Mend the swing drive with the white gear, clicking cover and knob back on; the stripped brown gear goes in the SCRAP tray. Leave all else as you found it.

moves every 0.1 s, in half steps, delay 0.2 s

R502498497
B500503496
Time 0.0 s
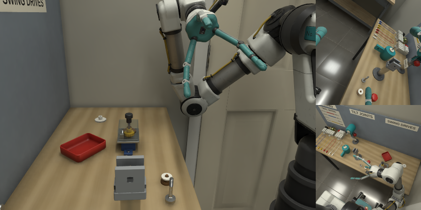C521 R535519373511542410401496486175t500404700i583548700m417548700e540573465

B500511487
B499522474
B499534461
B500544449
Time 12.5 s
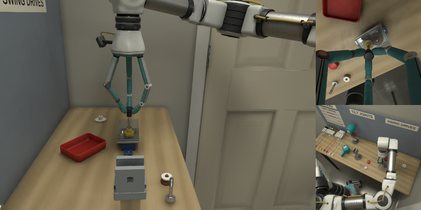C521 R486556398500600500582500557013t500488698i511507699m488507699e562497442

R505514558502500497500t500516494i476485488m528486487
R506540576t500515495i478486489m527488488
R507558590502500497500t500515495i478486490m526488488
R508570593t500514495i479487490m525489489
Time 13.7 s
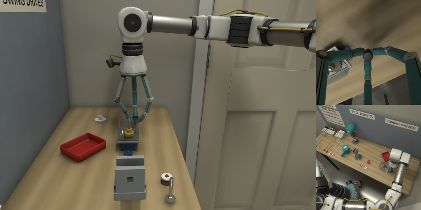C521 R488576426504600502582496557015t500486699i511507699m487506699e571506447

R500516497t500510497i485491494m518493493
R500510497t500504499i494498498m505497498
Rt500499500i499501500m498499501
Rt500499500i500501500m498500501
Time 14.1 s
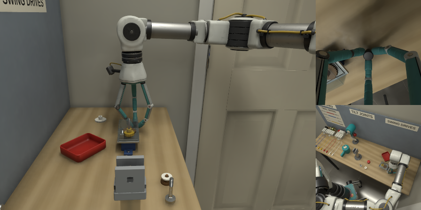C521 R488581426504600503582495557015t500486699i512506699m488507699e571508447

Rt500498500i501501500m498500500
Rt500498500i501501500m498501500
Rt500494500i505503500m495503500
Ri505503500
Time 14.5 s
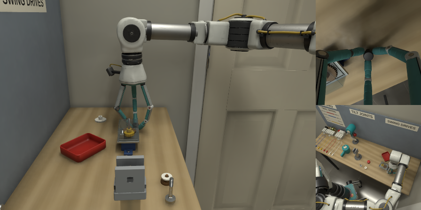C521 R488581426504600503582495557020t500484699i513509699m485508700e571508447

Rt500496500i505502500
hold
Rm500501499
hold
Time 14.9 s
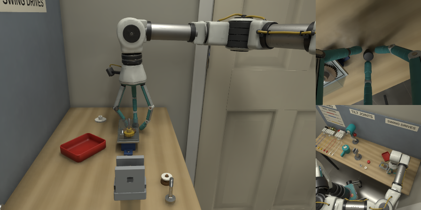C521 R488581426504600503582495557032t500478699i519511699m480510700e571509447

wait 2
R501488498
R501474496
R501446493499500502500
R499420482t500496500i503502500m497502500
R495402458498500503500t500491500i508504500m492505500
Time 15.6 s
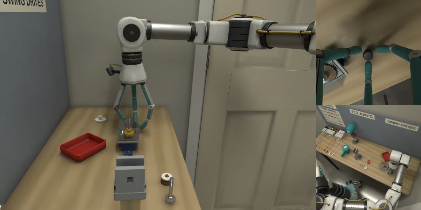C521 R488580426504600503582495557032t500478699i519511700m480511699e571508447

R492400427499500504500t500486500i512507500m488507500e483452489
R487424400499500504500t500484500i514508500m486508500
R486456389499500504500t500486500i512507500m488507500
R489498404498500503500
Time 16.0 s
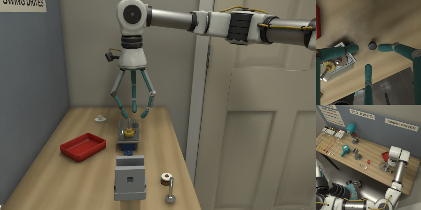C521 R487566420502600502582497557055t500466699i529517700m471517699e569500446

R491526428
R495538458
R499538479499500502500
R500530490
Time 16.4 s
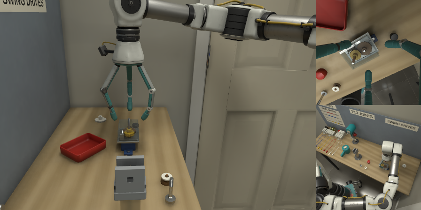C521 R485565406501600501582499557077t500455699i539522700m461522699e564501443

R501524496
hold
R501506498
hold
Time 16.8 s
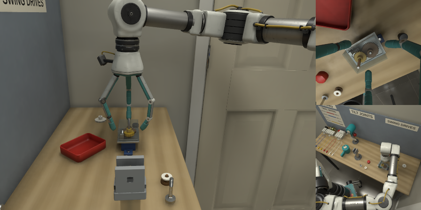C521 R485570404500600500582500557077t500455699i539522700m461523699e564503443

Rt500503500i498499500m502499500
Rt500505500i496497500m504498500
hold
Rt500505500i496497500m504498500
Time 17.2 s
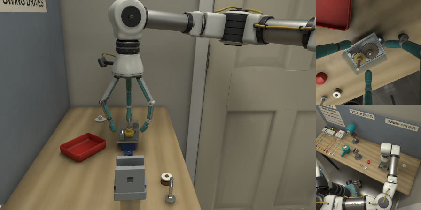C521 R485571404500600500582500557073t500457699i537521700m463522699e565504443

Rt500505500i495498500m504497500
Ri495498500m504497500
Rt500499500i495498500m504497500
Rt500499500i495497500m499500500
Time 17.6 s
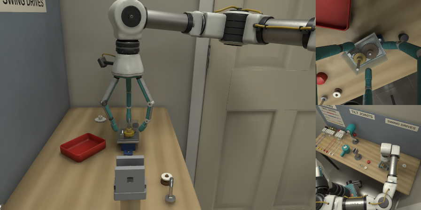C521 R485571404500600500582500557062t500462699i531518700m467519699e565504443

Rt500506499i494496498m506496499
Rt500516497i482489495m519489496
Rt500525494i471483490m531482491
Rt500526494i468482489m532481490
hold
Rt500524494
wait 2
R502492494
R502488494
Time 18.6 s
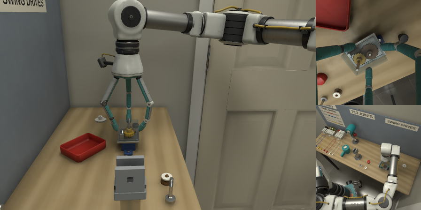C521 R485571404500600500582500557057t500465698i528517699m469519699e565504443

R502484494
R502480494
R502476494m531479489
R502472494
R502476497
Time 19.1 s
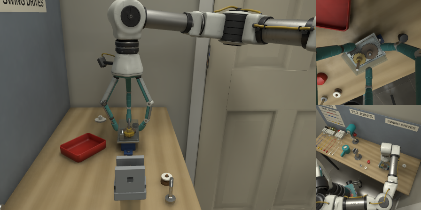C521 R485571404500600500582499557057t500465698i528517699m469519699e564504443

R500486497
hold
hold
hold
